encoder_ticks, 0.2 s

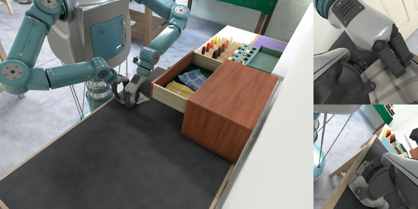R joints 55 56 -77 129 67 -50 -27, 329 -115 18, 10 1 -99, -4 100 1, 29, tips 15 26 124, 21 72 126, 4 68 126. L joints 86 8 -106 92 73 -37 1, 402 -115 17, 5 0 -100, -3 100 0, 29, tips 15 -27 124, 21 -74 126, 4 -69 125. Torso joints 275. Base. Camera 926 -669 687, -43 61 -67, 78 62 6
2675,2688,1172,3520,2812,1481,1745,29,15,26,124,21,72,126,4,68,126,3024,2135,848,3092,2875,1629,2055,29,15,-27,124,21,-74,126,4,-69,125,275,0,0,2048

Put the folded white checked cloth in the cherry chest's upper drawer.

2679,2692,1174,3525,2816,1477,1746,53,15,13,124,21,81,126,4,82,126,3030,2130,850,3093,2881,1618,2059,53,15,-12,125,21,-82,126,4,-81,125,275,0,0,2048
